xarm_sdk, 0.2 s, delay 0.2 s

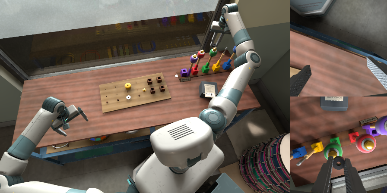R 451 -833 300, 0 1 -100, 80 60 0, 25. L 570 232 253, 0 0 -100, 0 100 0, 128. Base. Camera 57 129 1176, 38 -31 -87, -64 -77 -1
right.set_servo_cartesian([450.7, -833.3, 300.3, 179.9, -0.4, 126.6])
right.set_gripper_position(165)
left.set_servo_cartesian([569.9, 232.0, 253.4, 179.8, -0.1, -180.0])
left.set_gripper_position(850)
base.move(0.0, 0.0, 0.0)

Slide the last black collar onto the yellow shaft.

right.set_servo_cartesian([450.6, -832.5, 301.0, 180.0, -0.3, 126.6])
right.set_gripper_position(1)
left.set_servo_cartesian([569.8, 232.7, 253.1, 179.9, -0.1, -180.0])
base.move(-42.2, -70.8, -1.2)
